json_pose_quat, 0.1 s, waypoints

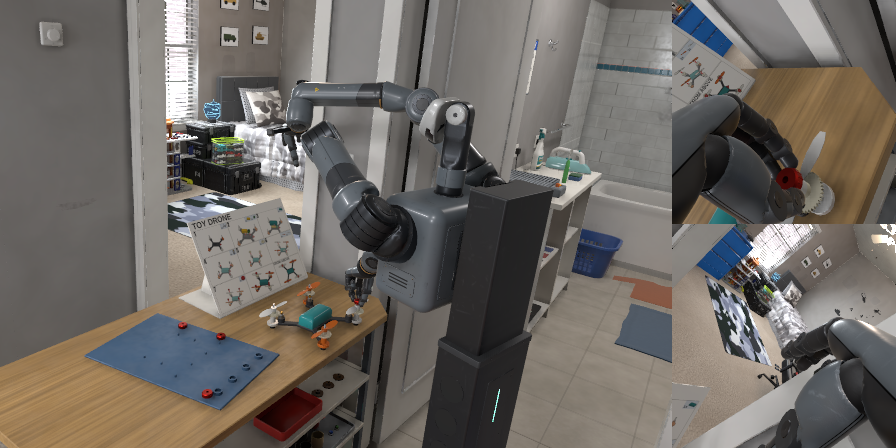R 685 -27 470, 24 -36 -90, 86 -36 37, 96, tips 17 -13 122, 29 106 123, 6 107 125, -18 107 121. L 356 -60 88, 3 0 -100, -95 32 -3, 17, tips 17 -29 123, 25 -62 124, 6 -62 124, -14 -43 57. Base. Camera -689 1024 828, 70 -64 -32, -65 -75 8
{"right": {"position": [0.685, -0.027, 0.470], "rotation": [0.220, 0.823, 0.523, 0.006], "gripper": 0.096, "thumb": [0.017, -0.013, 0.122], "index": [0.029, 0.106, 0.123], "middle": [0.006, 0.107, 0.125], "ring": [-0.018, 0.107, 0.121]}, "left": {"position": [0.356, -0.060, 0.088], "rotation": [0.012, -0.583, 0.812, -0.008], "gripper": 0.017, "thumb": [0.017, -0.029, 0.123], "index": [0.025, -0.062, 0.124], "middle": [0.006, -0.062, 0.124], "ring": [-0.014, -0.043, 0.057]}, "base": [0.000, 0.000, 0.000]}

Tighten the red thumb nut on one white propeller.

{"right": {"position": [0.686, -0.026, 0.470], "rotation": [0.222, 0.820, 0.528, 0.003], "index": [0.029, 0.106, 0.124]}, "left": {"position": [0.357, -0.059, 0.089], "rotation": [0.013, -0.479, 0.878, -0.008], "gripper": 0.003, "thumb": [0.019, -0.043, 0.119], "index": [0.024, -0.053, 0.122], "middle": [0.006, -0.057, 0.122], "ring": [-0.013, -0.041, 0.058]}}
